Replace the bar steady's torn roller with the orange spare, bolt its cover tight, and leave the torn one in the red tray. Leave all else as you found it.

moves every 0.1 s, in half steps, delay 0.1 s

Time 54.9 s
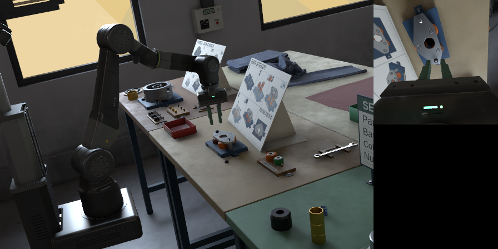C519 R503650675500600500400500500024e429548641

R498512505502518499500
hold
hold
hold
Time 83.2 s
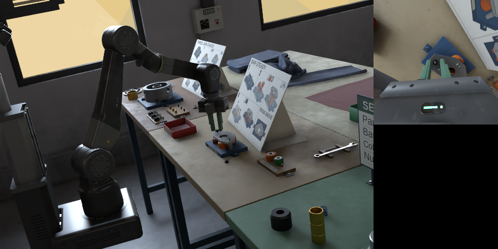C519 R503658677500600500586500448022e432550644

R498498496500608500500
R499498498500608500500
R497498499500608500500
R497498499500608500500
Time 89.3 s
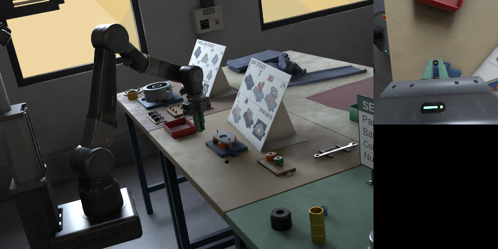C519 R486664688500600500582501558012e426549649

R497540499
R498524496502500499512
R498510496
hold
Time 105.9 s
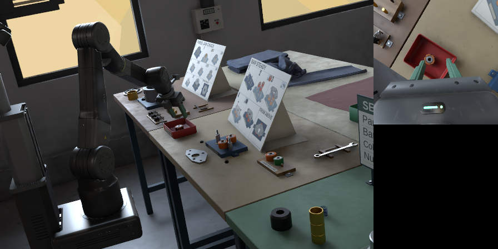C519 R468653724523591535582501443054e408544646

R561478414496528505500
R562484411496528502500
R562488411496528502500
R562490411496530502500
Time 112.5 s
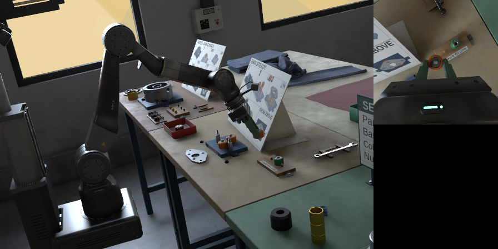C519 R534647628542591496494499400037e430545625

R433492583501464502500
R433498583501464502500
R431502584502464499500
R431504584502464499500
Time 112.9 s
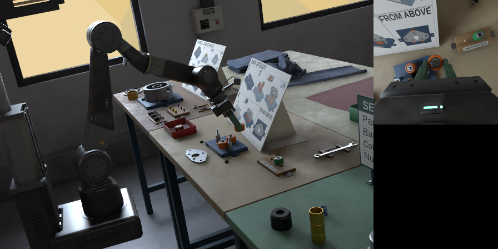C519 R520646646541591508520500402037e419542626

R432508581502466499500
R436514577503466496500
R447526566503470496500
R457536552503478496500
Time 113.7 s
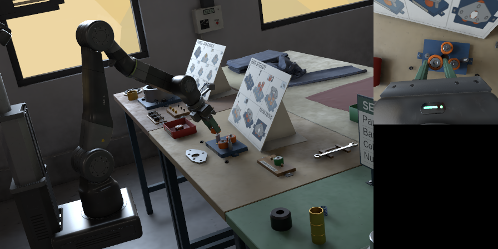C519 R502656669539590522551500414037e415541630

hold
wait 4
R499500498
hold
hold
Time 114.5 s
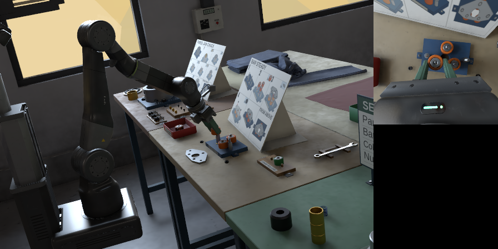C519 R502656669538590522550500414037e416541630

R499498498
hold
R499500498
R499506498
R499512498
R499514498
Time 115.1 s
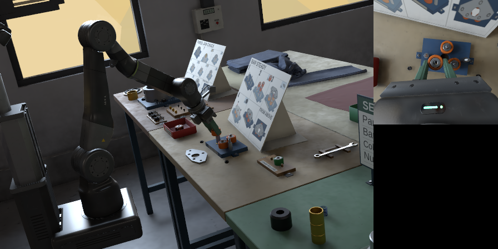C519 R502658669538590522550500414037e417542631

R499510498
hold
hold
hold
R499506498
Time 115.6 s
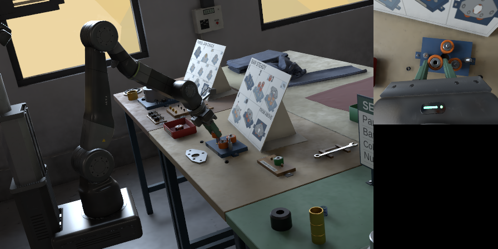C519 R502659669538590522550500414037e418542632

R499516498
R499524498
R499526498
R499522498
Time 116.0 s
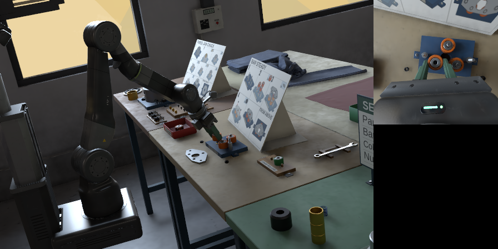C519 R502663669538590522550500414037e420543633

R499516498500500500510
R499506498500500500507
hold
R499500498
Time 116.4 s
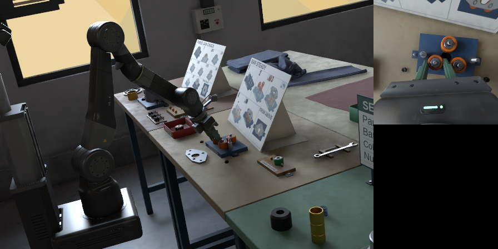C519 R502666668538590522550500414046e422544635

hold
hold
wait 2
R499488498
R499474498
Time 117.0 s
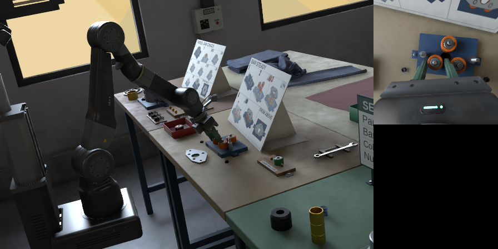C519 R502666668538590522550500414044e423544635

R497456499
R496444497499496498540
R485440490488478502540
R474446480475456504540
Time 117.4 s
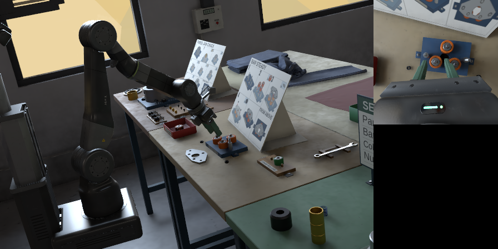C519 R501657668538590522553499415044e417542631

R461464473465434507540
R454482468463420511527
R451494467462414513500
R450502465465410516500
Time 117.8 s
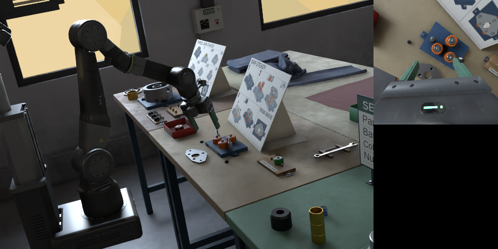C519 R492650661521597513591486462088e410539626

R450516465471410518500
R454530465476414519500
R463546472483432518500
R475556482489454513500
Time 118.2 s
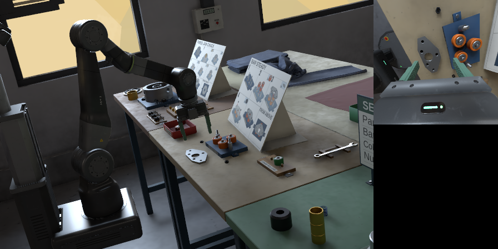C519 R483654655505600503598495519088e411540626

R486548491495476507500
R494532497
R496514497
R499504498
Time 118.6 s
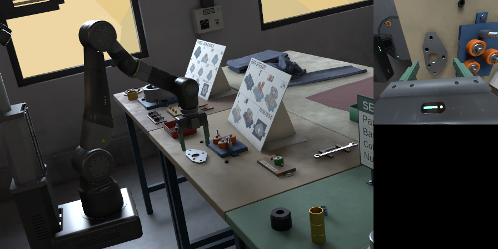C519 R481664654499600500594501534088e417542630

hold
hold
R500508500
R498518501
R497530499
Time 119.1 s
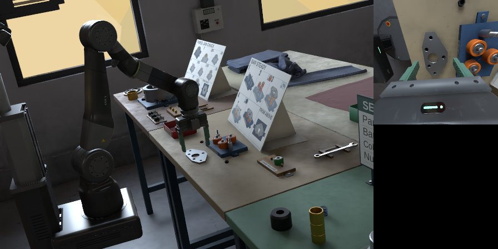C519 R481664653500600500594500533088e418542631

R499536498
R500532500
R500520500
R497508499
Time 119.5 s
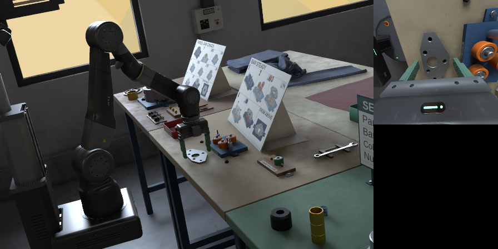C519 R481671654499600500594501533088e422544634

hold
R499500498
R500500500500500500460
R500500500500500500460
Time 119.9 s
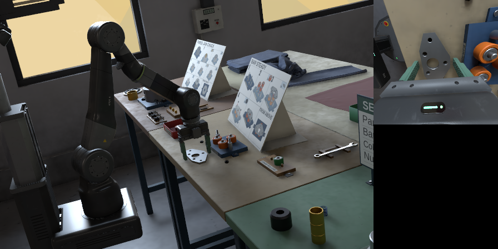C519 R481673654500600500594500533088e423544634

R497498499500500500460
R499498498500500500460
R499498498500500500490
R499498498500500500490
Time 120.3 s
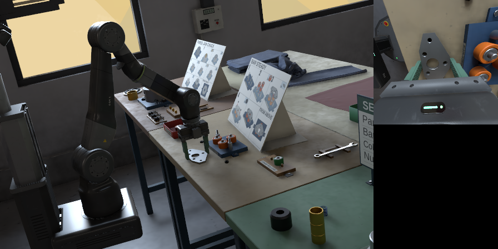C519 R481673654500600500594500533072e423544634

R497498499500500500490
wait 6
R499486498
R499468498
R500440500
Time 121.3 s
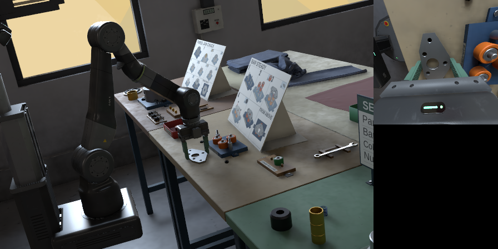C519 R481672654499600500594501533072e422544634

R505418502
R530416509
R558428519
R583456529500500500500
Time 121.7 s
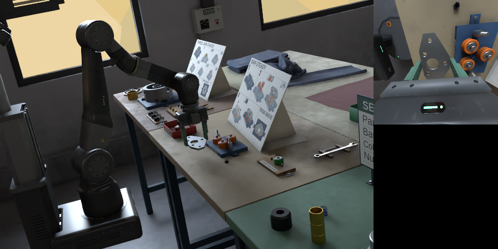C519 R483657654500600500594500533072e415541629

R595482534
R595504534
R584514530
R553520519
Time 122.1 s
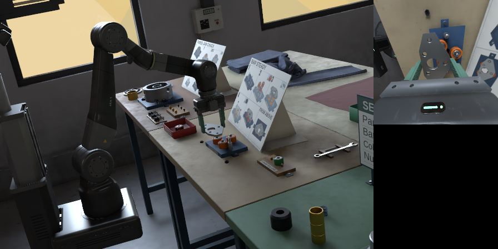C519 R502652661499600500594501533072e427546635

R524520508
R505512502
hold
hold
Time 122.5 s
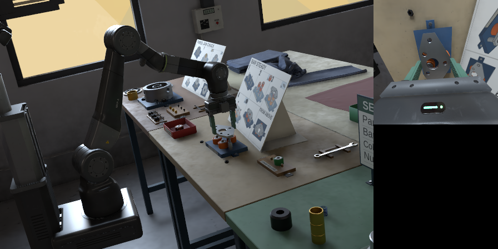C519 R510656664500600500594500533072e435550639

hold
R499502498
R499508498
R499512498
R497514499
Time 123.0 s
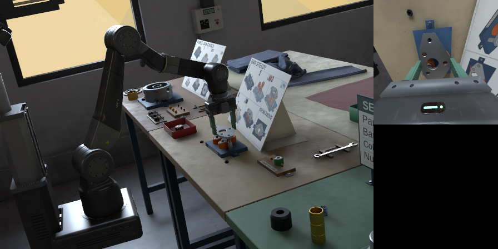C519 R510657664500600500594500533072e436550639

R497514499
R497514499
R498512496
R499510498
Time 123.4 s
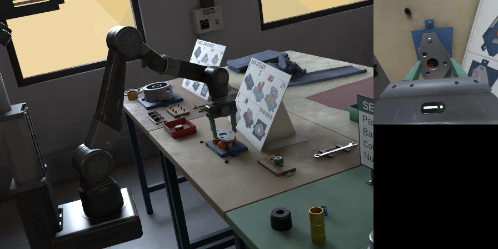C519 R510660664500600500594500533072e437551640

R499504498
hold
hold
R499498498500500500516
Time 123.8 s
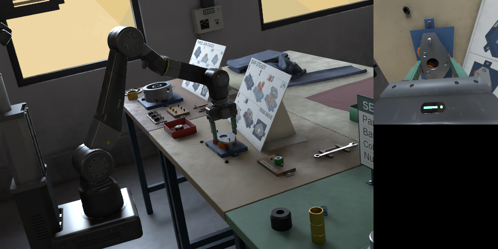C519 R510662664500600500594500533072e437551640

hold
hold
hold
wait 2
R497494499
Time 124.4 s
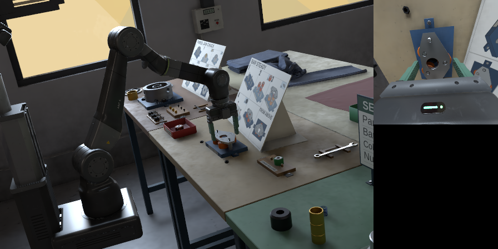C519 R510662664500600500594500533088e437551640

R497484499
R495468503
R487452509500496500500
R471452527500490500460
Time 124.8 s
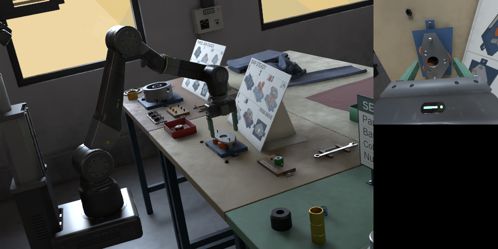C519 R510657665500600500594500534088e436550639

R450466547500484500460
R435484561500480500460
R431496566500480500460
R434510564500480500464
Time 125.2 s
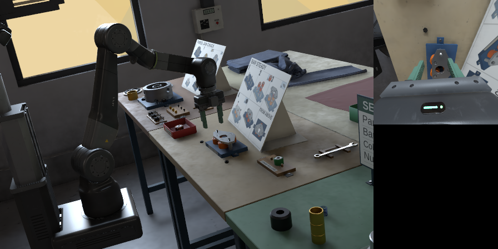C519 R497651677500600500589500547048e425546641

R440526557500482500500
R454542545502486499500
R469556528503490501500
R482554514501494502500
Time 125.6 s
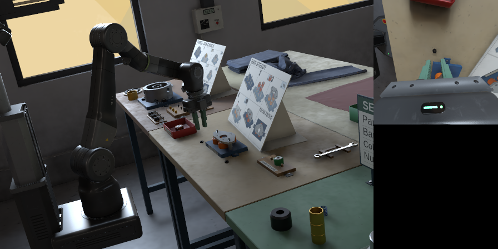C519 R488658687501600500583499555024e423547644

R493538504
R497520499
hold
hold
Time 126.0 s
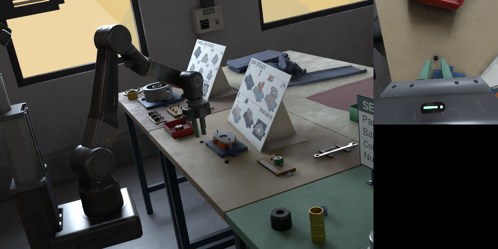C519 R486666688500600500582500557024e426549649

hold
hold
R497506499
R497514499
R500524500
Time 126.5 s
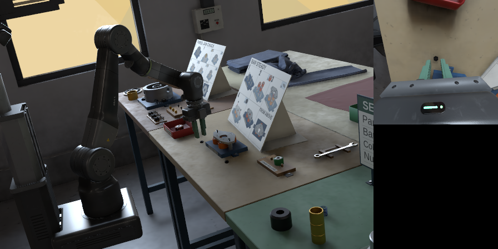C519 R486667688500600500582500557024e426549649

R500528500
R499524498
R496516497
hold
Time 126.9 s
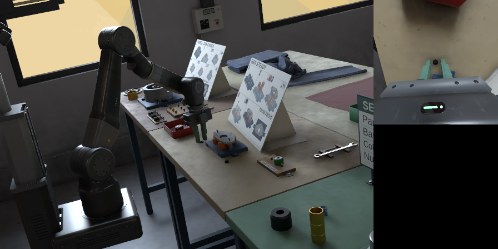C519 R486672688500600500582500557024e428551651

R499500498
hold
R499498498500500500476
hold
hold
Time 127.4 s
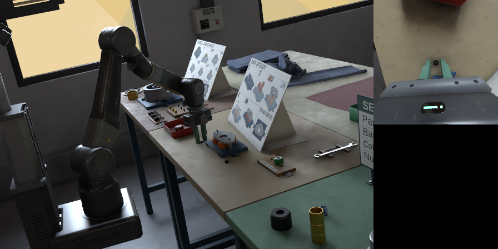C519 R486673688500600500582500557024e428551652

hold
hold
hold
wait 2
R499486498
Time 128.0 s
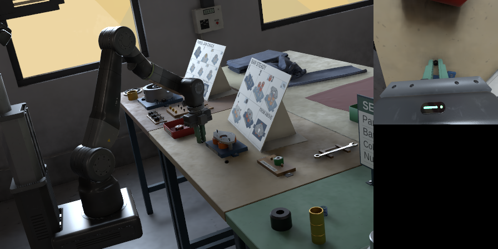C519 R486673688500600500582500557012e428551652

R499468498
R501440497500498500500
R507418492500494500500
R529416478500480500500
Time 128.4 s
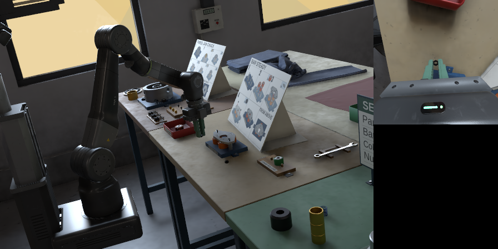C519 R487661688500600500581500559012e424548647

R553432463500466500500
R569466455500456500500
R569498455500454500500
R548518468500468500500
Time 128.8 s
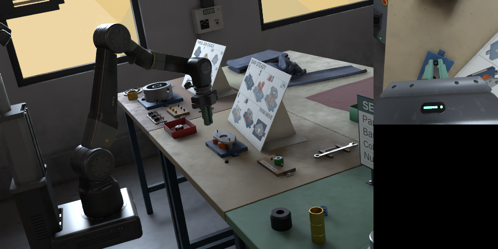C519 R500653679499600500560500580012e429548643

R524520481499484498500
R505512493
R499502498
hold
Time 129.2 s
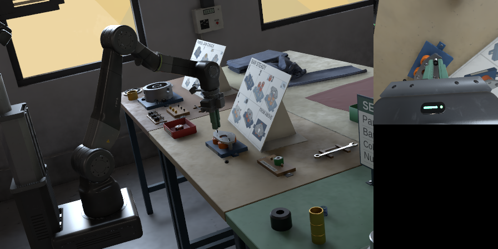C519 R503656677500600500555500584012e431549643

hold
R499506498
R499512498
R497514499
R497510499
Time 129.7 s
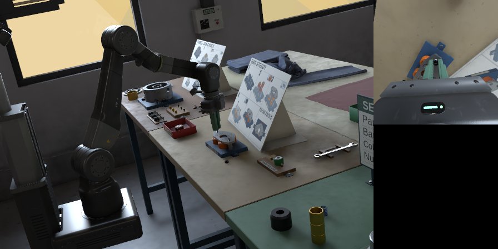C519 R503658677500600500555500584012e432550644

R497506499
R499502498
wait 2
R499502498500544500500
R499502498500590500500
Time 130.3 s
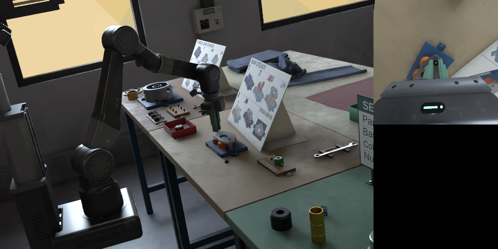C519 R503659677500600500555500584012e432550644

R499502498500610500500
R499502498500612500500
R499502498500612500500
R499502498500612500500
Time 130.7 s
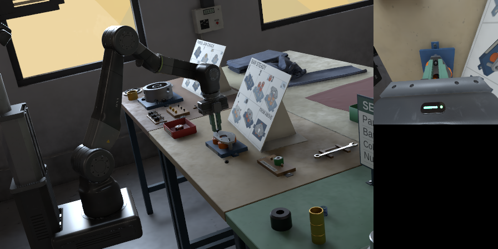C519 R503659677500600500597500526012e433550644

R499502498500614500500
R499502498500614500500
R499502498502612499500
R499502498500612500500
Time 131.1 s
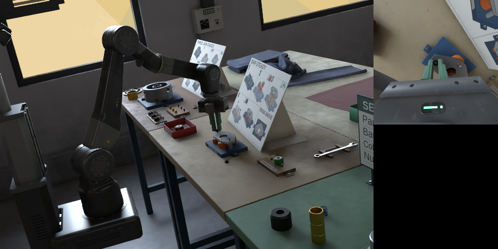C519 R503659677500600500584500446012e433550644

R499502498500612500500
R499502498500612500500
R499502498500612500500
R499502498500612500500
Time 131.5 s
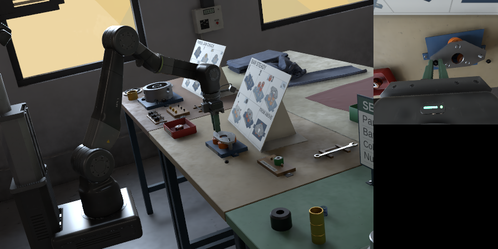C519 R503659677500600500508500400012e433550644

R499502498500612500500
R499502498499612498500
R499502498499612498500
R499502498500612500500
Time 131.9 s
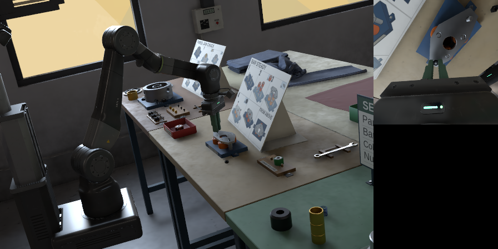C519 R503659677500600500440500420012e433550644

R499502498500614500500
R499502498500614500500
R499502498500612500500
R499502498500604500510
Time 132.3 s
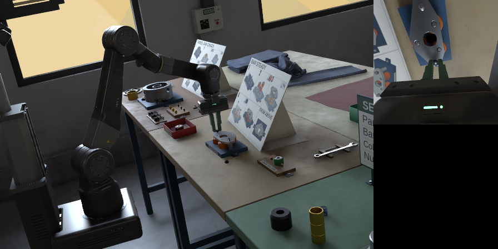C519 R503659677500600500400500500012e433550644

R499502498500566500500
R499502498500526500500
hold
hold
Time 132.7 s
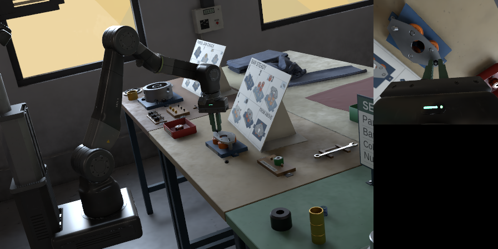C519 R503659677499600500408500539018e433551644

hold
R497498499500492500500
R497496499500456500500
R499496498502416499500
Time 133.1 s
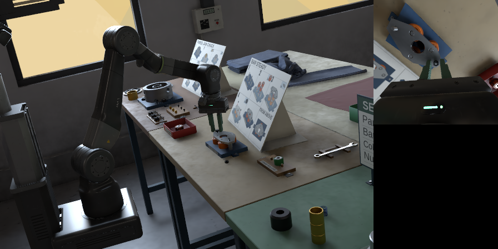C519 R503659677499600500407499537022e433551644

R499496498502396499500
R497498499500392500500
R497498499500392500500
R499498498500392500500
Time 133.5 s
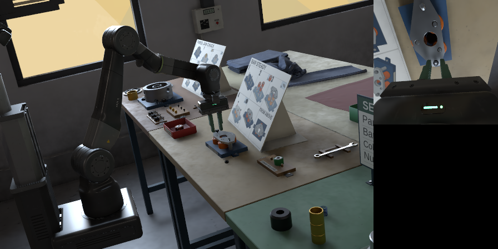C519 R503659677500600500405500469022e433550644

R499498498500392500500
R499498498500392500500
R497498499500392500500
R497498499500392500500
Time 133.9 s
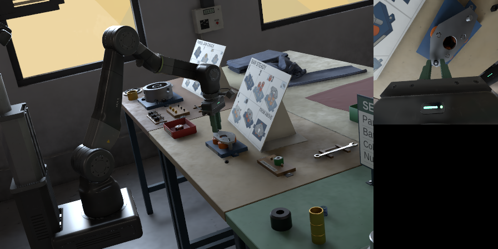C519 R504659677500600500457500410022e433550644

R497498499500390500500
R498498496500390500500
R498498496500392500500
R499500498500392500500
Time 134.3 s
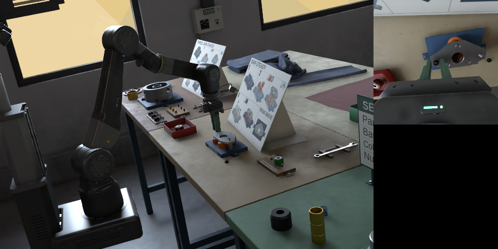C519 R503659677500600500536500407022e432550644

R499500498500392500500
R499498498500392500500
R497498499500392500500
R497498499500392500500
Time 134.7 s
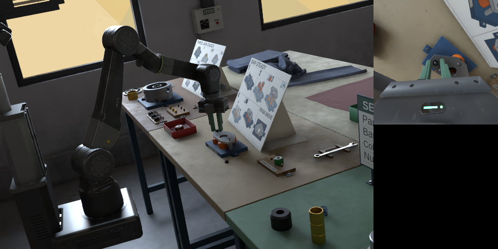C519 R504659677500600500592500461022e433550644

R497498499500392500500
R499498498500392500500
R499498498500392500500
R499500498500392500500
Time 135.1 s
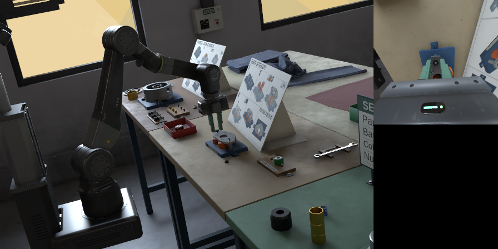C519 R503659677500600500588500548022e433550644

R497498499502392499500
R497498499502392499500
R498498496500392500500
R499500498500400500500
